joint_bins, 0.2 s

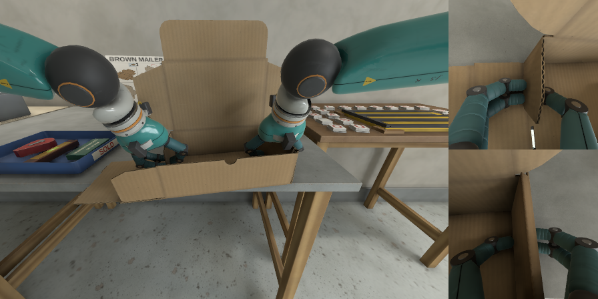R joints 80 48 -74 104 -139 73 -16, 571 -113 19, 54 0 -84, 10 -99 6, 26, tips 0 -22 130, 12 21 131, -12 22 130. L joints 80 59 -80 111 -136 56 -2, 544 134 10, 51 -18 -84, 0 -98 21, 0, tips 0 12 130, 12 -3 130, -12 -4 129. Torso joints 447. Base. Head 0 26. Camera 195 0 219, 90 0 -44, 0 -100 0

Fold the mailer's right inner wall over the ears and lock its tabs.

128 127 128 128 128 129 128 46 128 127 127 128 124 128 128 124 127 128 128 128 128 128 128 128 0 128 128 128 128 128 128 128 128 128 128 128 128 128 128 128
